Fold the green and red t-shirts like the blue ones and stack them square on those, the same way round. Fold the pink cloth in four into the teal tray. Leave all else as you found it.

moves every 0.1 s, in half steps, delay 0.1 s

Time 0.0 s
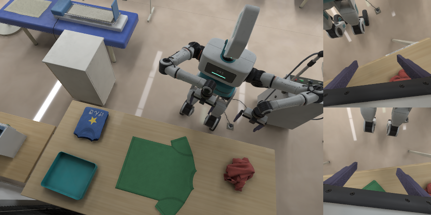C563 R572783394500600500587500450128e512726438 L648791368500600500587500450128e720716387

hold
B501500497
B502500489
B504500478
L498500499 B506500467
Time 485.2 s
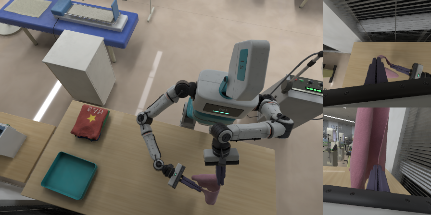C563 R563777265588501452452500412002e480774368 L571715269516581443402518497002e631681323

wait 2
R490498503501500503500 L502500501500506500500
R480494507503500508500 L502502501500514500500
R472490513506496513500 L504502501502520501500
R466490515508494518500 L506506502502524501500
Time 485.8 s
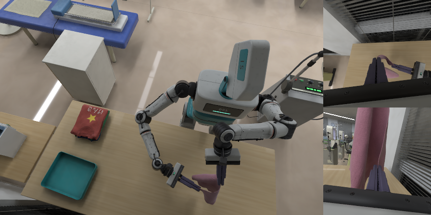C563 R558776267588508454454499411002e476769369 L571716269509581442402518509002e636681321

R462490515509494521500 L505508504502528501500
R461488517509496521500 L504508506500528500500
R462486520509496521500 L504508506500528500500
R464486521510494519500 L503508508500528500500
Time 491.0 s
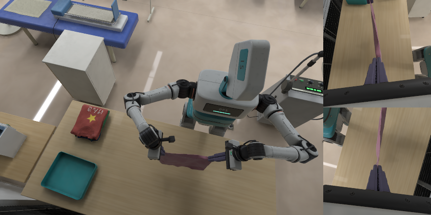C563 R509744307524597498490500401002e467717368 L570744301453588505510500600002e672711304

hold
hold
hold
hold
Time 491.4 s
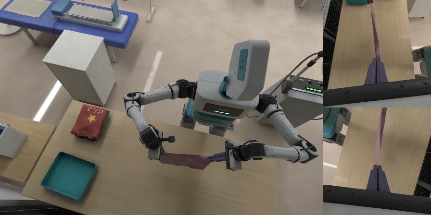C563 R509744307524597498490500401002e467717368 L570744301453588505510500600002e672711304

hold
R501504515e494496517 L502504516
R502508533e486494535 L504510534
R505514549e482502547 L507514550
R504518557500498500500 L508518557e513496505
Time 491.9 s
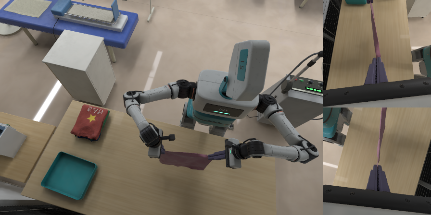C563 R509745312524597497490500401002e465716374 L570746305453588504509500600002e673712305

R503522555 L508520552e513494505
R504522546 L508522546503502499500
R503524536 L505524538
R502524529 L504526529
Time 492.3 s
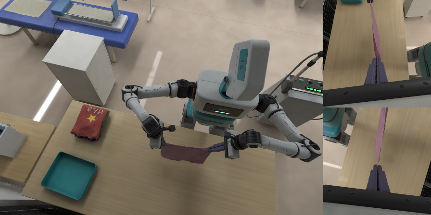C563 R510750323524597497490500400002e461720384 L572750316453588505510500600002e676711305

R500526522 L503526520
R499526513 L503526514
R499526504 L500528504
R500528496 L500528494
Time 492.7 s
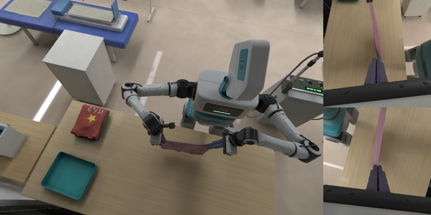C563 R510756327524597498490500400002e460722388 L573756321453588505510499599002e676714305

R498530484 L500530483
R497532475 L499532476
R497534469 L496534471498500499500
R498534467 L496536466
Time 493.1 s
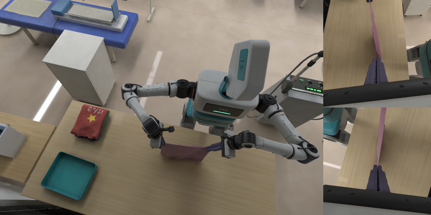C563 R510763323524597498490500400002e460724386 L572763317453588506510499599002e677718304

R497536464497500501500 L497538464
R496538460496500500500 L498538461497500501500
R495540457496500500500 L495538457
R495542453496500500500 L495542453496500500500
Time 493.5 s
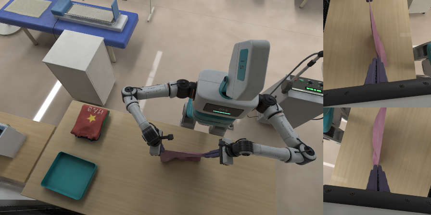C563 R509771314524597497490499400002e461726381 L571771308453588504510501599002e677724304

R493542450 L495544451
R496542449496500500500 L496542449496500500500
R496542449 L495542447
R494542448496500500500 L494542448
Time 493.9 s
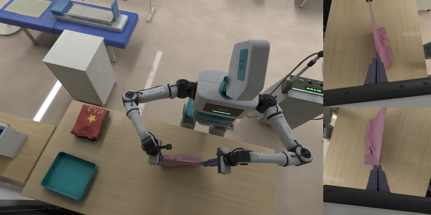C563 R508780304524597494490497401002e463728375 L570780297453588502510503599002e676729303

R494542448496500500500 L494542448496500500500
R494542448496500500500 L496542449e496512499
R494540448493500502500 L495540451494500500500e492514499
R494540448493500502500 L496540449493500502500e490520498
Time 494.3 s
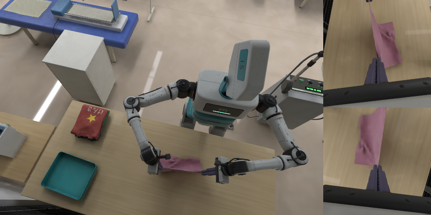C563 R506791291524597492490494401002e466731368 L569791285453588500511506599002e674733302

R494538448493500502500 L494540448493498502500
R495542447493500502500 L495542447493498502500
R495540447491500501500 L495540447491500501500
R494540448491500501500 L496540449492500499500
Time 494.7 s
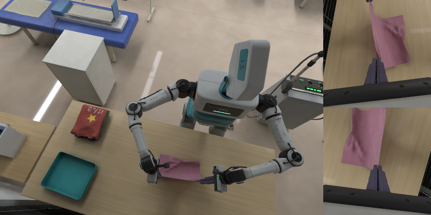C563 R505798281523597488490490401002e470735361 L568799275452588496510510599002e671738302

R493536450491500501500 L496538449494500500500
R495536451493500502500 L495536451493500502500
R496536454493500502500 L496534454491500501500
R495534457491500501500 L498534456491500501500
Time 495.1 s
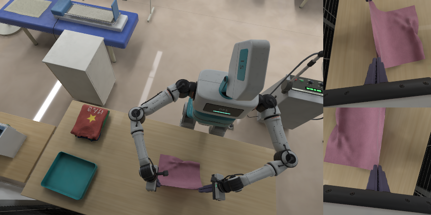C563 R504807270523596483491485402002e474739354 L567807264452587491510515598002e667742302

R494530459489500500500 L496532460491500501500
R496528460489500502500 L495530462491500501500
R495528462489500502500 L495528464489500500500
R496526466490502503500 L498526465489500500500
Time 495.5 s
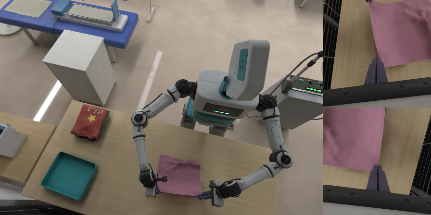C563 R503813261522595476491478403002e477742351 L566814255451586486510521597002e663746302

R497520473491502501500 L497520473491500501500
R498514482494500500500 L498514482493500502500
R499506491 L500506489
R500500496497500501500
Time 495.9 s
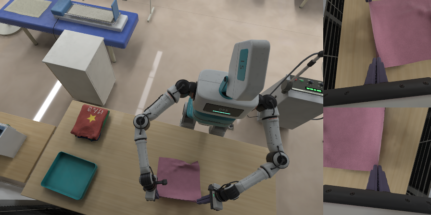C563 R503818256522593471490473404002e479744349 L566818250451585481510527596002e661748302

L500500500
hold
R500500500
hold
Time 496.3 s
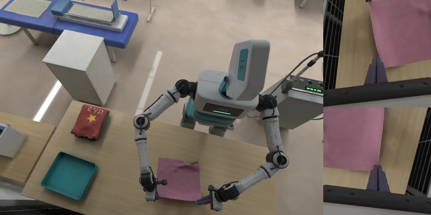C563 R503818256521593471491472404002e479744350 L565818250451585481510527596002e661748302

hold
R501486509503500499500 L500486506
R500472517 L501472515503498499500
R501456526504500500500 L501454526504498500500
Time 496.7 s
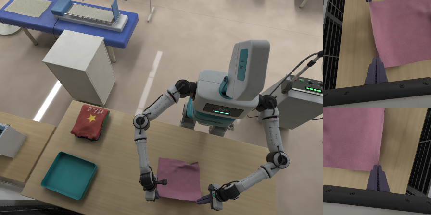C563 R503815257522593471490473404002e478743351 L566815251451585481509526596002e663746302

R500446534506500500500 L500446534507500498500
R501440537509500499500 L502442535509502499500
R503442537509500499500 L503442537509502499500
R505444538509498499500 L503442537509500499500
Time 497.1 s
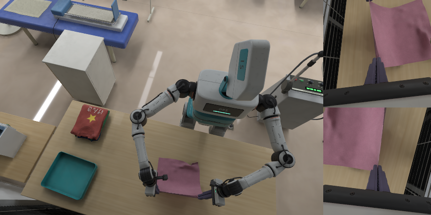C563 R503801266521595477490479403002e474737355 L566801260451586487510520597002e666740301

R505446538509498499500 L505444538509500499500
R505448538509500499500 L507448537509500499500
R507448537507500498500 L507448537507500498500
R509448538507500498500 L508448540507500498500
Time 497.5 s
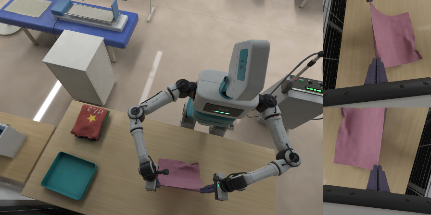C563 R504791273522596482490484402002e471733358 L567791267452587491510515598002e669735301

R510448540507498498500e493472512 L510448540507500498500e506486500
R513446539507498498500e495478509 L512448541506500500500e518468505
R514446537507498498500e496474509 L515446540506500500500
R515444540506498500500e495476509 L517442541507498498500
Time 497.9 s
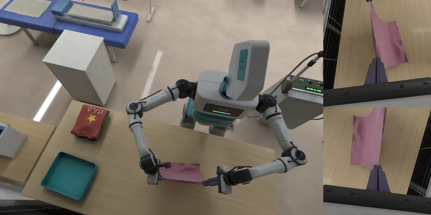C563 R507779282523596487491488401002e469727361 L570779276452588494509511599002e673728302

R517442541506498500500e497476507 L516442542507498498500
R517446539507498498500 L518446543507500498500
R517450539509498499500 L518450543507500498500
R517450539507498498500 L518450543506498500500
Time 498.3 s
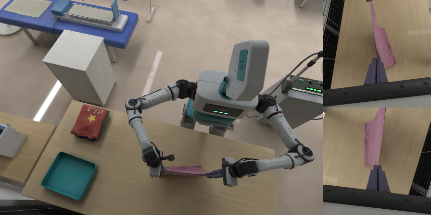C563 R511767290523597491492493401002e468723363 L573767285453588498508506599002e677722304

R518458541506498500500 L517458545506498500500
R516466542506498500500 L517466545507500498500
R514474542507498498500 L516472542507500498500
R514482542507498498500 L513482544506500500500
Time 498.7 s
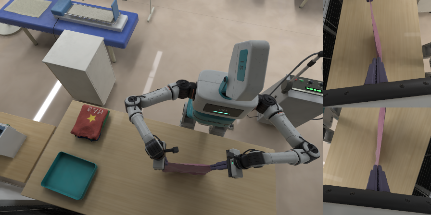C563 R514758301524597496493498400002e468720366 L577759296453588502507502600002e681718305

R514490542507498498500 L511490545506500500500
R512496541504500500500 L511496545504500500500
R509498542504500500500 L511498543504500500500
R509498544504500500500 L511498545504500500500
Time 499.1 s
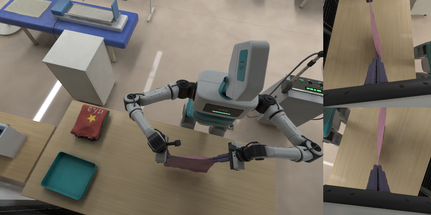C563 R517757309524597499493500400002e466720370 L580758305453588504506499600002e684718307

R511500543504500500500 L511500545504500500500
R511500543504500500500 L511500545504500500500
R511500545 L511498543504500500500
R511498545504500500500 L511498543
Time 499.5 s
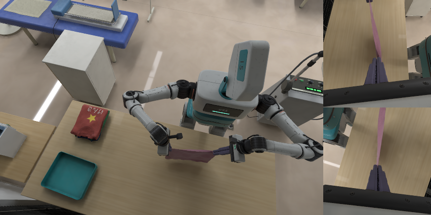C563 R519757318524597501493503400002e464721375 L582757314453588506506496600002e686717308

R511498545 L511500545504502500500e509490505
R511500545504498500500 L509500544
R511500543504498500500 L509500542504500500500
R508500535504500500500 L509500533
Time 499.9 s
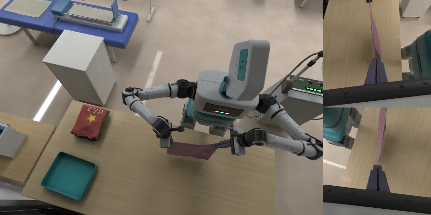C563 R521757328524597503494505400002e462721380 L584757324453588508506494600002e688715309

R505500526 L506500524503500499500
R503500514503500499500 L503500514
hold
hold
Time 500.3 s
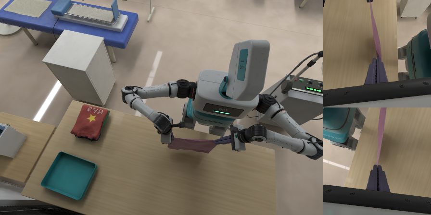C563 R522757332524597505493506400002e462721382 L585757327454588509506493600002e689715309

hold
hold
hold
hold
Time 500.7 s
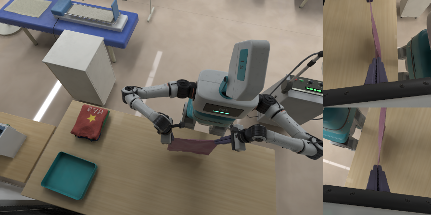C563 R522757331524597505493506400002e462721382 L585757327454588509506493600002e689715309

hold
hold
hold
hold
